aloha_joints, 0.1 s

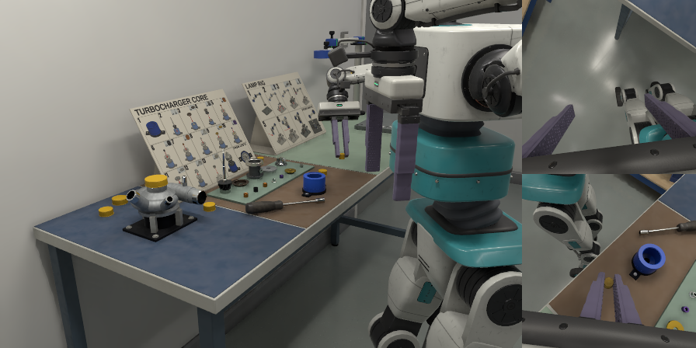R joints 98 130 -109 118 -67 86 -100, 165 -418 93, 4 57 -82, 100 -8 0, 16. L joints -10 121 33 140 -55 79 -122, 268 259 250, 0 0 -100, 0 -100 0, 128. Torso joints 386. Base. Camera 524 954 502, -7 -94 -32, -100 8 -3
[-0.180, 2.108, 0.572, 2.435, -0.964, 1.386, -2.130, 1.00, 1.716, 2.270, -1.911, 2.056, -1.162, 1.506, -1.746, 0.13, 0.386, 0.000, 0.000, 0.000]

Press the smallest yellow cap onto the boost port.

[-0.179, 2.107, 0.572, 2.434, -0.964, 1.386, -2.130, 1.00, 1.748, 2.194, -1.902, 2.112, -1.140, 1.407, -1.522, 0.00, 0.386, 0.000, 0.000, 0.000]
